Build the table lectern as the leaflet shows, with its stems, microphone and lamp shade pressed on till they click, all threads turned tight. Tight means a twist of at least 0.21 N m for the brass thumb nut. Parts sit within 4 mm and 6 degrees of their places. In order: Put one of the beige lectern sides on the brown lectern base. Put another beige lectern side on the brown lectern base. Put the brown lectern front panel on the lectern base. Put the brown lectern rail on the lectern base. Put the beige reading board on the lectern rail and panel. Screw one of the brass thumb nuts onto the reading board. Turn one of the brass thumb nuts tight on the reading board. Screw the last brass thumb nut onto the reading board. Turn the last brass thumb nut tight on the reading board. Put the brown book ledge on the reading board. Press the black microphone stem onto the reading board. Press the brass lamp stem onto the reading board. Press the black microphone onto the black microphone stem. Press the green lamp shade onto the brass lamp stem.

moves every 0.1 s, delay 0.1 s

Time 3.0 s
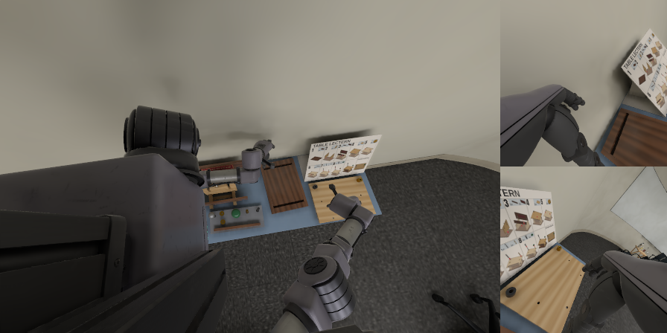C570 R612707280500600500599500517096t515488623i526605624m505606625r484606622l460602603e544611223 L525698338517598499464505407096t515512623i526395624m505394625r484394622l460398603e429648292 E581570

hold
R501500500
R503501499501501498500
R507503496503501495500
R513504494504501492500
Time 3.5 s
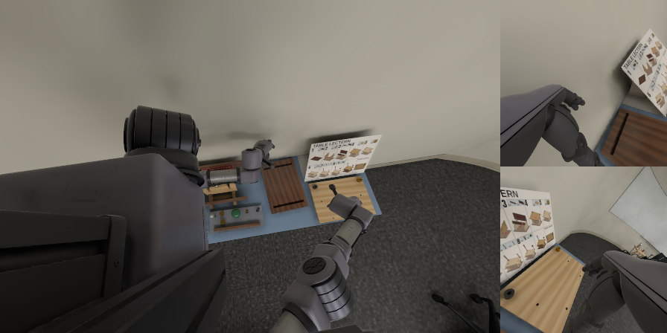C570 R614707279503600502599496516096t515488623i526605624m505606625r484606622l460602603e544612223 L525698338517598499464505407096t515512623i526395624m505394625r484394622l460398603e429648292 E581570

R517505491506502490500
R518506489508502487500
R520506486510501484500e483529487
R518506482510500483500
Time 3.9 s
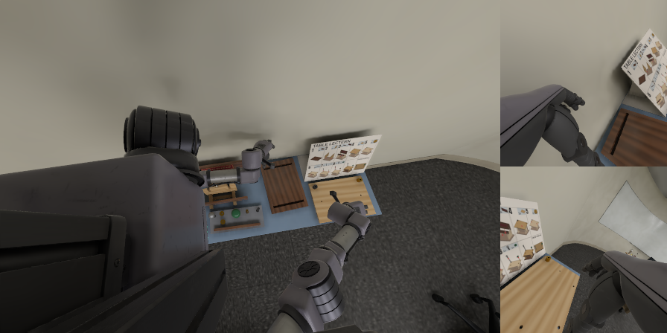C570 R621709276519598511597480513096t515488623i526605624m505606625r484606622l460602603e542617220 L525697338517598499464505407096t515512623i526395624m505394625r484394622l460398603e429648292 E581570

R513506477511498482500
R507504475511495482500
R497505472511492483500
R486505470510489485500e461536477
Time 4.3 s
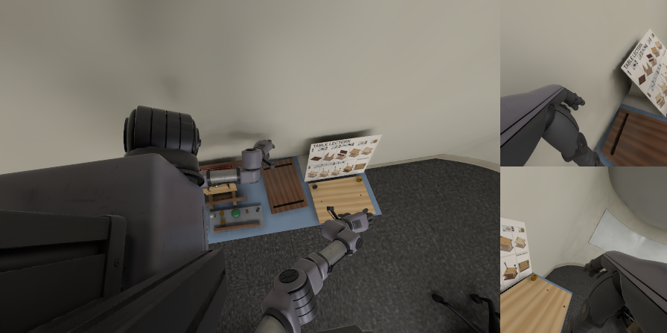C570 R627711267541587527588455512096t515488623i526605624m505606625r484606622l460602603e532632212 L525698338517598499464505407096t515512623i526395624m505394625r484394622l460398603e429648292 E581570

R474507468508486488500e455535476
R461510467505482493500
R450512465502480497500
R440516463499479502500
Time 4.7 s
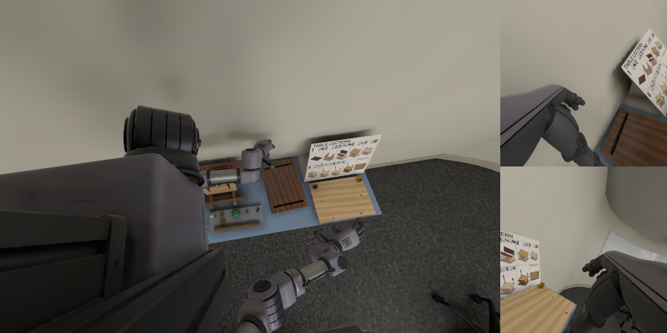C570 R611715252542577548575441529096t515488623i526605624m505606625r484606622l460602603e509649199 L525697338517598499464505407096t515512623i526395624m505394625r484394622l460398603e429647292 E581570

R432519460496479508500
R425520455492480513500
R423518451489483516500
R422515447486485519500
